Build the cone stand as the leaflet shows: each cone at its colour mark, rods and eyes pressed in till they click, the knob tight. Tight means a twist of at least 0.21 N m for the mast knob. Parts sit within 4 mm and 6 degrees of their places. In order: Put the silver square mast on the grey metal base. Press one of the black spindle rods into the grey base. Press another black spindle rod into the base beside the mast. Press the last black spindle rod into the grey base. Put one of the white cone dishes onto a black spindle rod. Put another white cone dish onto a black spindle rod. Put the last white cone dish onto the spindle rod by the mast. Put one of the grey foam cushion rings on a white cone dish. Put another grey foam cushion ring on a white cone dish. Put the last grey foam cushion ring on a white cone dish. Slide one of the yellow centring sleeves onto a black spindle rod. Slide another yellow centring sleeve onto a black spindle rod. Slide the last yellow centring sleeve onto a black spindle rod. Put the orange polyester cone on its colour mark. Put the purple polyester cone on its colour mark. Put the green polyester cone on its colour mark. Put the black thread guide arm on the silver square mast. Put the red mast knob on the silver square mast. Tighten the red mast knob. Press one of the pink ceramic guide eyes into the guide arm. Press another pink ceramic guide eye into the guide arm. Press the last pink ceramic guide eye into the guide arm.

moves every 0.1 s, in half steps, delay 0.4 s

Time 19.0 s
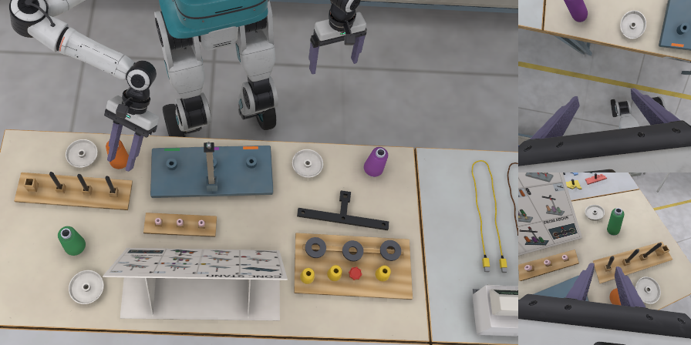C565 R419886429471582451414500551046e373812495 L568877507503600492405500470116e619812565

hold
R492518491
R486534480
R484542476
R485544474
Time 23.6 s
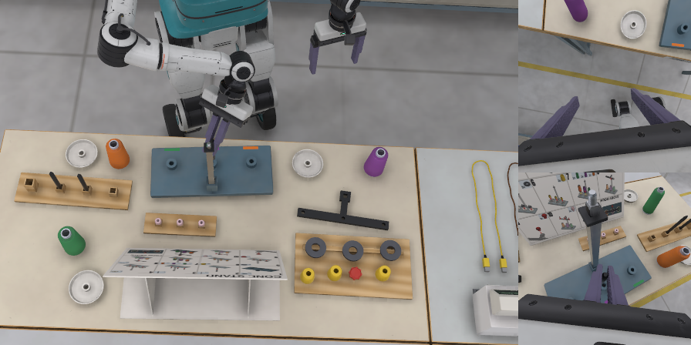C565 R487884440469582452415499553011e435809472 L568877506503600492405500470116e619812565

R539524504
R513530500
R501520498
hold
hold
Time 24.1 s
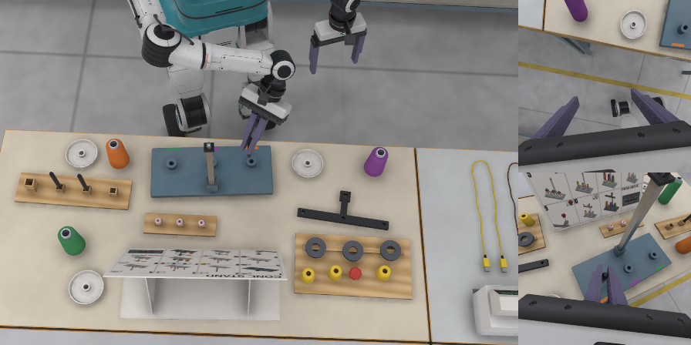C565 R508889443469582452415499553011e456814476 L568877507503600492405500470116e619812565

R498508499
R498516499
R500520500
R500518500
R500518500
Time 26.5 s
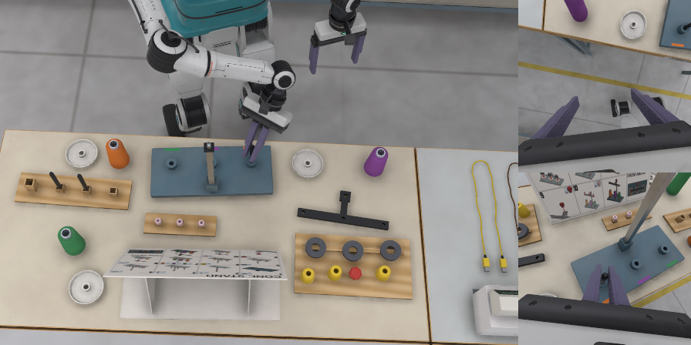C565 R508899443470582451415500553026e457820476 L568877506503600492405500470116e619812565

R513460524
R515454529
R508448528502498501500
R491442526502496501500
R462444517
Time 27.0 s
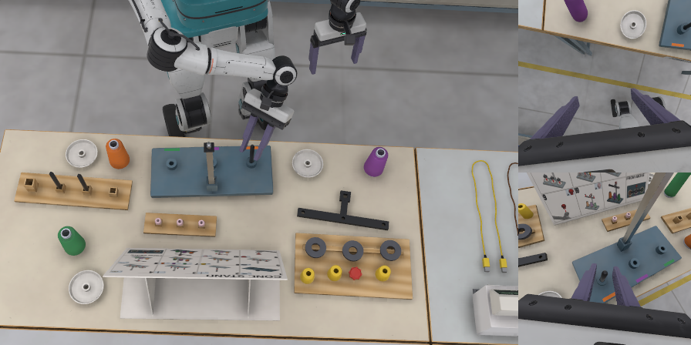C565 R510894446470582451415500553036e458817476 L568877507503600492405500470116e619812565

R428458505500502500500
R407474492500504500500
R398486484502506501500
R395496479502508501500
R394504476
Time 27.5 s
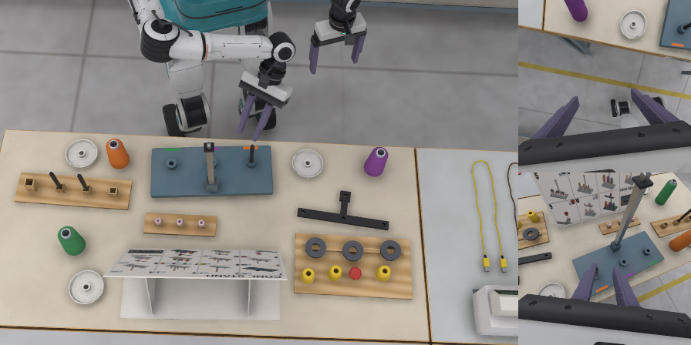C565 R505880451471582451414500551036e454809476 L568877507502600492405500470116e619812565

R394506476500506503510
R396506477499508502500
R396508477500506500500
R396510477502504501500
R395512479500504503500e412502530
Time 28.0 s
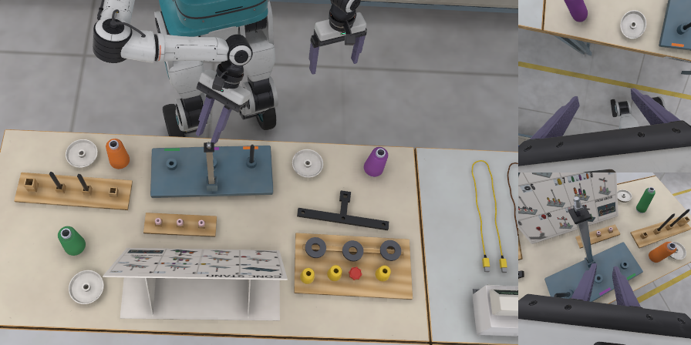C565 R473878446469582453417500555036e422805473 L568877506502600492405500470116e619812565

R396512480499504502500
R399512480500506500500
R397512479
R397512479500504500500
R397510479499504502500
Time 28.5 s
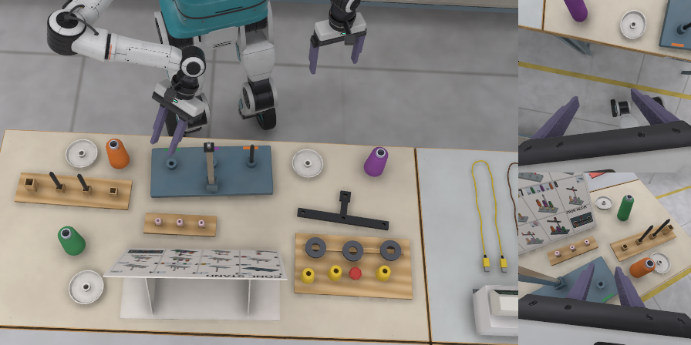C565 R444881439467582454419500559046e395807480 L568877507502600492405500470116e619812565

R396510477500504503500
R396508477500504500500
R406508481500504500500
R424508485
R449506489499502502500
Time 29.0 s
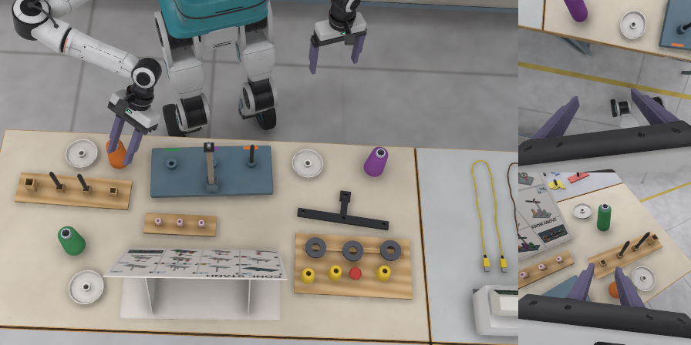C565 R415884433465582456421500562046e373813495 L568877507502600492405500470116e619812565

R478502495
hold
hold
hold
R494518492
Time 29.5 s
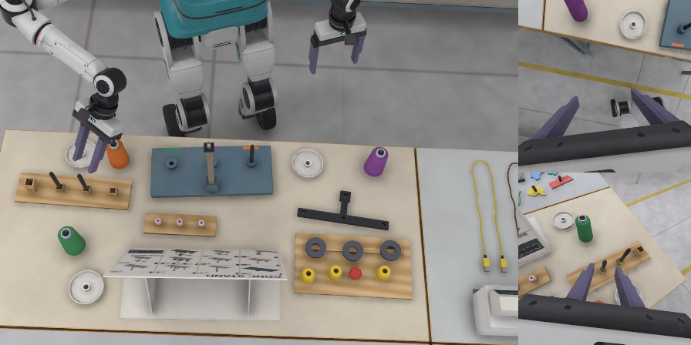C565 R398886430464582456423500563046e364817505 L568877507503600492405500470116e619812565

R487536481e509498489
R484544476
R484542476
R483542480
R484534481
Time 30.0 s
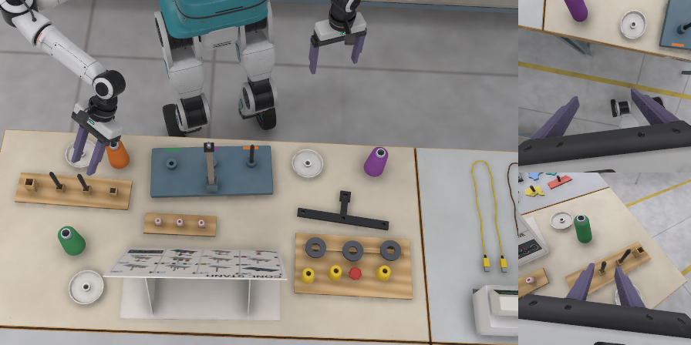C565 R396890428463582456423500564046e365817504 L568877507503600492405500470116e619812565

R487528484
R491522489
R494512495
hold
hold
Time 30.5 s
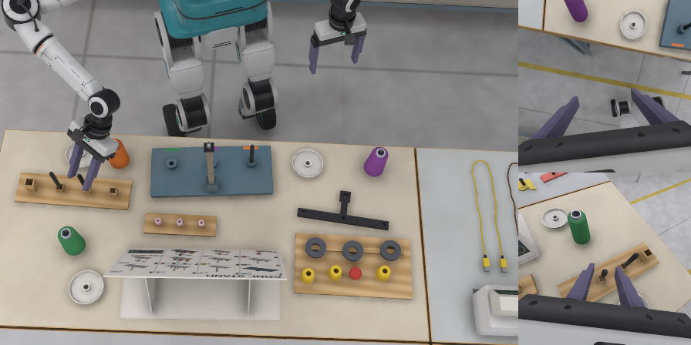C565 R392899422463582456423500564046e367818502 L568877506503600492405500470116e619812565

R501498498500500500462
hold
R500500500
hold
hold
hold
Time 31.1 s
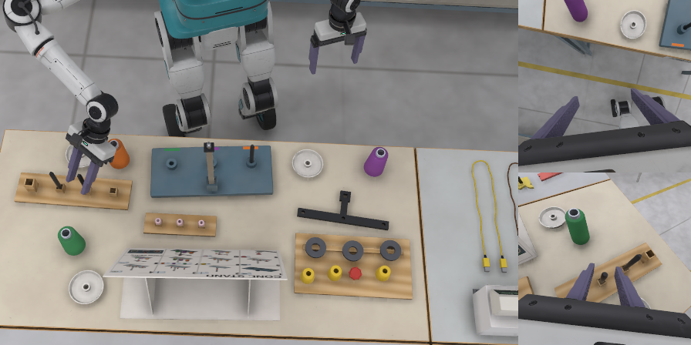C565 R391902421464582456423500564046e367818501 L568877507503600492405500470116e619812565

hold
hold
R500500500500500500496
hold
hold
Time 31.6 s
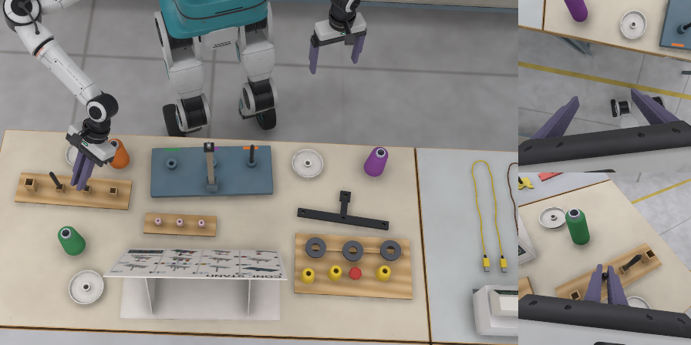C565 R391902421464582456423500564011e367818501 L568877507503600492405500470116e619812565

R500482500 L494512479498498499500
R502464501 L486524454497496500500
R507462501 L481534436497494500500
R516468503 L478540424496494499500
R542474509 L475544418496492499500e467508425
R568480516 L475544418496492499500e466506432
R585484520 L476544420494492498500
R594486522 L476544420494492498500
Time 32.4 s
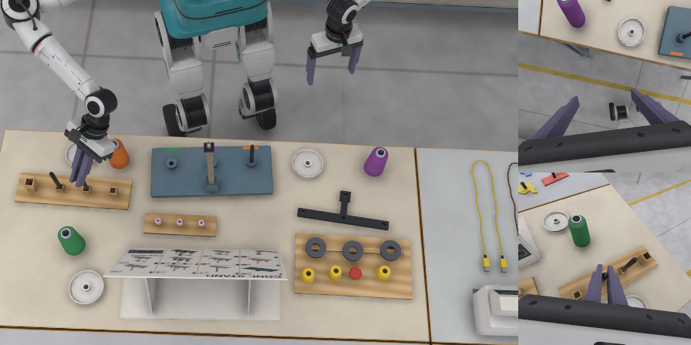C565 R392896421464582456423500564011e366818502 L565882498503600491406500467116e616813557

R597488525 L476542417496492499500
R597492525e562480448 L476542417496494499500
R597492522 L475542418494494498500
R593490521 L475542421493492499500
R578494519 L480536434496494499500
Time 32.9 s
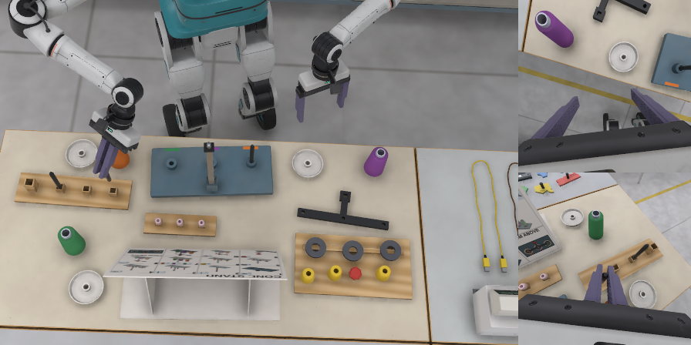C565 R414889426463582456423500564011e377813491 L558895473506599488409501459116e603818533

R565496516 L487524450496496499500
R570496517 L494512474
R583494520
R591494522
R595496521e589494476
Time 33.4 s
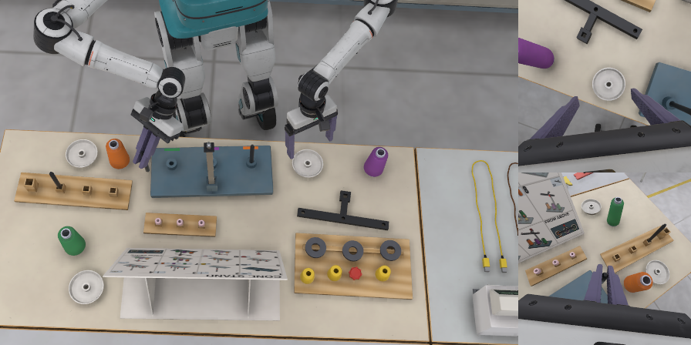C565 R438887432463582456423500564011e395810479 L551906452508599486411501454116e589825521

R597498522 L498500499
R596500523
R578506519 L500500500
R556514514
R532522509
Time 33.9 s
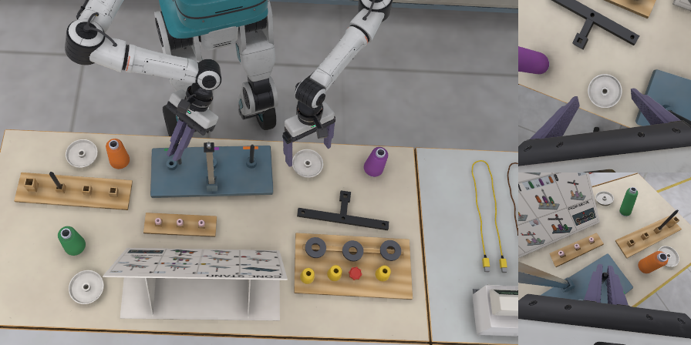C565 R460886438463582456423499564011e413809473 L551907451508599485412500453116e588825520

R512528502
R501520498
hold
hold
hold
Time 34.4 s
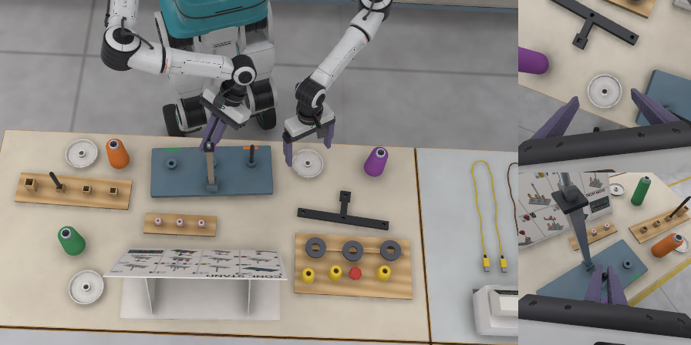C565 R479890442463582456423499564011e432813471 L551907450508599485412500453116e588825520

R500508500
R499516502
R499518502
R500518500
R501518498
